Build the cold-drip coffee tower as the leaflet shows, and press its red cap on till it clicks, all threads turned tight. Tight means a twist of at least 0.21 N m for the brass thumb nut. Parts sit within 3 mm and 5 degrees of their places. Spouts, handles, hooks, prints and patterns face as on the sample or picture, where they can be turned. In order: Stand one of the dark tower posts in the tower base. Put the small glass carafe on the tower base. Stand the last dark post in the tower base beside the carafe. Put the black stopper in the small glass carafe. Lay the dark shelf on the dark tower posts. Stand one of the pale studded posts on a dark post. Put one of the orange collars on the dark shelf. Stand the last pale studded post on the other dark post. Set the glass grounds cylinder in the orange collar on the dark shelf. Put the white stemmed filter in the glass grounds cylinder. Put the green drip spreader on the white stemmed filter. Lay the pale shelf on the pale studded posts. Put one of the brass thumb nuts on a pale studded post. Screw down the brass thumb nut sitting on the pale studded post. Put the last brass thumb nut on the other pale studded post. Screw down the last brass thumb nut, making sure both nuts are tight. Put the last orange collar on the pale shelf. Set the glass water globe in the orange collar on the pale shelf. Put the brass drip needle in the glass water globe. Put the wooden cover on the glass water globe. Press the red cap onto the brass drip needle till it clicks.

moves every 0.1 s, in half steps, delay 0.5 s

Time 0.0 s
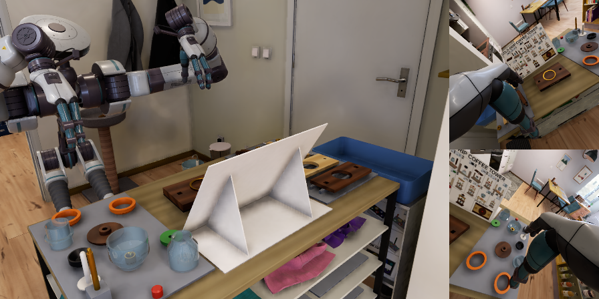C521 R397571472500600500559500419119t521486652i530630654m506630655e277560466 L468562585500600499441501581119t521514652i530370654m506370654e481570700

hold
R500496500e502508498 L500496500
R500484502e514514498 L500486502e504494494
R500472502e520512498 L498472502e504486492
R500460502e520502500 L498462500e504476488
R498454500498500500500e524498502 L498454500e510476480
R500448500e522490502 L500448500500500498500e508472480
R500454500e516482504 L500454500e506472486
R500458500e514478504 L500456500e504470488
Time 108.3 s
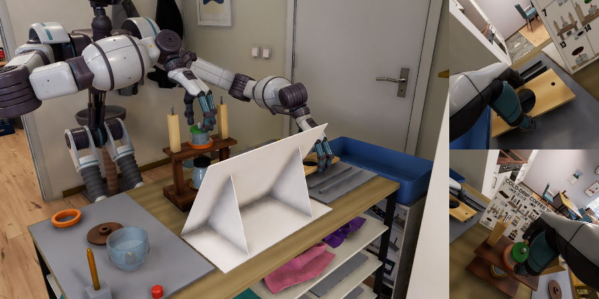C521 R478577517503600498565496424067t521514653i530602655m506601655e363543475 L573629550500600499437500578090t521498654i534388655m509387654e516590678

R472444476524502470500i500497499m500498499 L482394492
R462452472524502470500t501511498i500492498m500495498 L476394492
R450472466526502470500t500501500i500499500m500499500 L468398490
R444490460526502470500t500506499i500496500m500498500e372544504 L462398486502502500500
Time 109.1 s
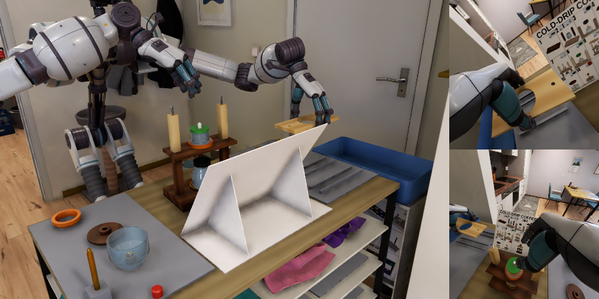C521 R469551511540588527562496422035t522531652i530586654m506587654e333548471 L566586548500600499438501579090t521498654i534388655m509387654e522576672

R450546464526502470500 L424432472e508474454
R452548464524500470500 L416442470t502470499
R452552466524502468500 L410452468
R456556468526502468500 L404462466500502500500
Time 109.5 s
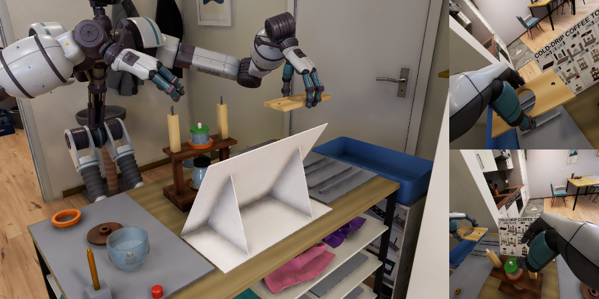C521 R458554503558570541560497420041t521528653i530589655m506589654e305558476 L555567544500600499439501579090t521498654i534388655m509387654e525570664

R462564472526502472500e430508538 L402472464
R470570478522502476500 L402478464e496486442
R494560494514502484500 L402484464e502466454
R514544510506500492500 L400488464500502502500e506448466
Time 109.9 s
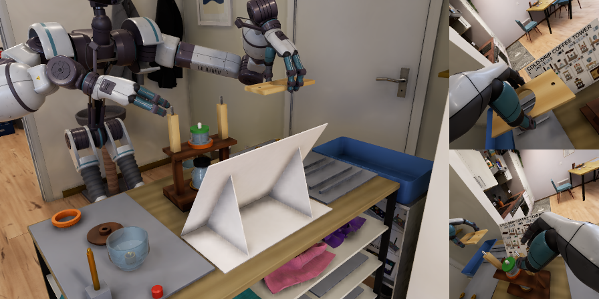C521 R450562496570551550559498420042t521527653i530589655m506589654e287563482 L540555539500600499439501580090t521498654i534388655m509388654e526566657

R518522512 L400490466e504446464
L400492466500502502500e502442462
L398498464e500442460
R498500500 L400502466e496450456
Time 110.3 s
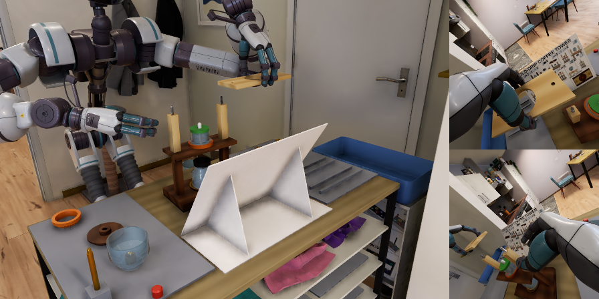C521 R443575491579527556558500418042t521527653i530589655m506589654e271568491 L516549530500600499440501580090t522498654i534388655m509388654e526562642

L406516466e490474450
L418530470500502502500e492476460
L446540480e496486480
L476538492
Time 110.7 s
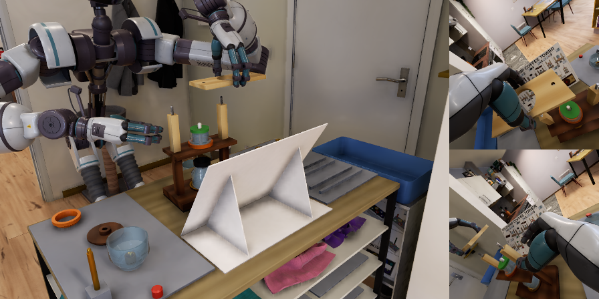C521 R445578493579526556558500419042t521527653i530589655m506589654e273571491 L495548523500600499441501581090t522498654i534388655m509388654e526550634

L492524500
hold
hold
hold
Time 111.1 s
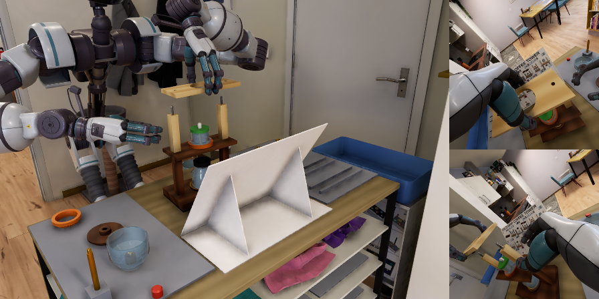C521 R445578493579526556558500419042t521527653i530589655m506589654e273571491 L479552517500600499441500581090t522498654i534388655m509388654e525545627

hold
L500502500502500498500
L500504500502500496500
L498506498504500494500
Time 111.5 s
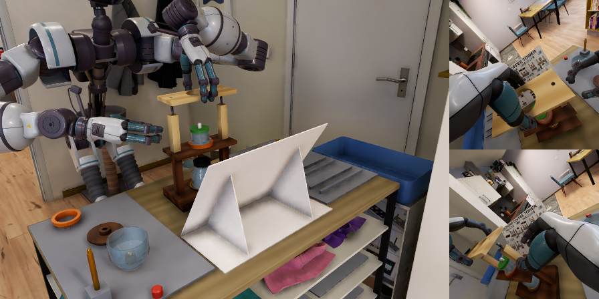C521 R445578493579526556558500419042t521527653i530589655m506589654e273571491 L477557516499600499442500581090t522498654i534388655m509388654e525546626

L498508498
L498508498502500498500
L500508500
L500506500
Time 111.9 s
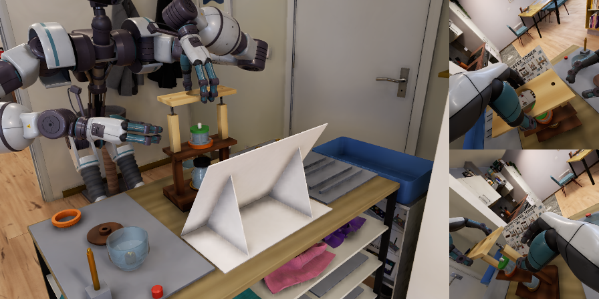C521 R445578493579526556558500419042t521527653i530589655m506589654e273571491 L477557516500600500442500581090t522498654i534388655m509388654e525546626

L500506500
L500506500
L498508500
L498508500
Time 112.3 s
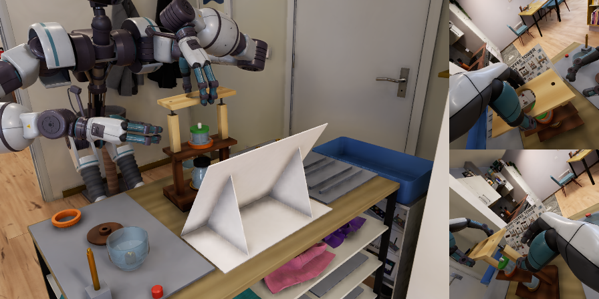C521 R445578493579526556558500419042t521527653i530589655m506589654e273571491 L477559516503600502442500581090t522498654i534388655m509388654e524546625

L500508500
L502510500498500502500
L502512502494498506500
L502510502494500508500
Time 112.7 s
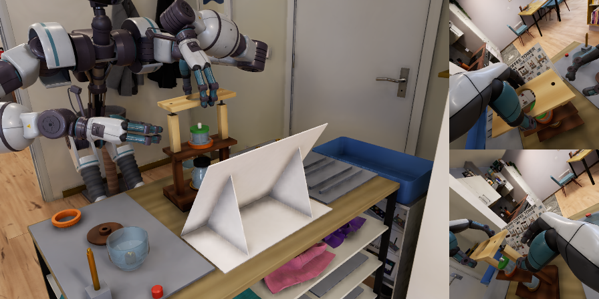C521 R445578493579526556558500419042t521527653i530589655m506589654e273571491 L477560516503600502442500581090t522498654i534388655m509388654e524547625

L502508502
L502508500
L500508500
L500508500
